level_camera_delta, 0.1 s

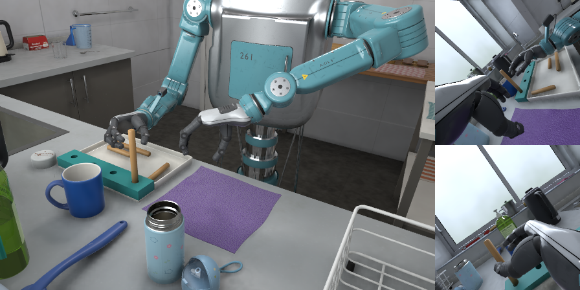R -188 358 725, 41 12 -91, -89 -17 -42, 38, tips 15 20 124, 21 73 126, 4 73 125. L -22 363 691, -33 94 -5, 93 34 17, 60, tips 15 -9 125, 21 -85 125, 4 -84 125. Base. Camera 479, 2 45 89, 100 -4 0

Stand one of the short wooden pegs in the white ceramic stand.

R501499518500479526501t500499500i500500500m500500500 L500500500500500500499t500500500i500500499m500501500
